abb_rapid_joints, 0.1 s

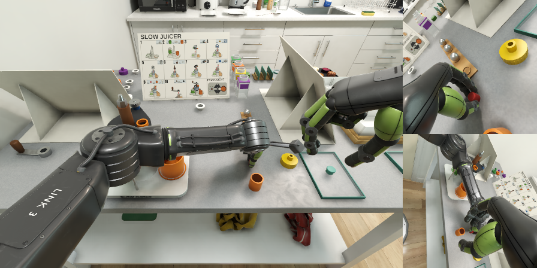R joints 97 67 -47 128 116 -89 15, 306 -194 1128, 1 0 -100, 57 82 0, 35, tips 15 22 125, 24 72 126, 7 72 125, -10 40 66, -22 39 60. L joints 82 -7 -95 68 49 -66 70, 535 -167 841, 0 -3 -100, -96 27 0, 12, tips 15 -32 125, 24 -59 125, 6 -59 126, -10 -40 61, -21 -40 55. Torso joints 361. Base. Head 0 41. Camera 106 -3 1337, 75 0 -66, 0 -100 0
T_ROB_R: MoveAbsJ [96.6,67.1,-47.2,127.9,115.7,-89.1,14.9], vmax, fine, tool0;
T_ROB_R: g_MoveTo 34.6;
T_ROB_R: Set_thumb [14.9,22.0,124.7];
T_ROB_R: Set_index [23.7,71.6,125.6];
T_ROB_R: Set_middle [6.8,71.6,125.0];
T_ROB_R: Set_ring [-10.0,40.4,66.0];
T_ROB_R: Set_little [-21.6,39.1,59.6];
T_ROB_L: MoveAbsJ [81.7,-7.2,-94.8,68.1,49.3,-66.0,70.3], vmax, fine, tool0;
T_ROB_L: g_MoveTo 11.5;
T_ROB_L: Set_thumb [15.1,-32.5,124.5];
T_ROB_L: Set_index [23.6,-59.3,125.5];
T_ROB_L: Set_middle [6.1,-58.7,125.9];
T_ROB_L: Set_ring [-10.0,-40.4,61.3];
T_ROB_L: Set_little [-21.0,-40.2,55.0];
Set_torso [361.1];
Set_base [0.0,0.0,0.0];
Set_head [0.0,41.3];

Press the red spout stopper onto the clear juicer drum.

T_ROB_R: g_MoveTo 35.1;
T_ROB_R: Set_thumb [15.0,22.1,124.7];
T_ROB_R: Set_index [23.7,72.0,125.7];
T_ROB_R: Set_middle [6.8,71.2,125.2];
T_ROB_R: Set_ring [-10.1,40.6,65.9];
T_ROB_R: Set_little [-21.3,39.6,59.1];
T_ROB_L: MoveAbsJ [82.5,-7.1,-94.1,68.7,50.0,-66.9,70.0], vmax, fine, tool0;
T_ROB_L: g_MoveTo 0.0;
T_ROB_L: Set_thumb [15.4,-40.8,122.3];
T_ROB_L: Set_index [22.7,-55.0,124.3];
T_ROB_L: Set_middle [6.0,-55.3,124.4];
T_ROB_L: Set_ring [-10.1,-40.3,60.2];
T_ROB_L: Set_little [-21.0,-40.2,53.2];
Set_head [-0.1,41.4];
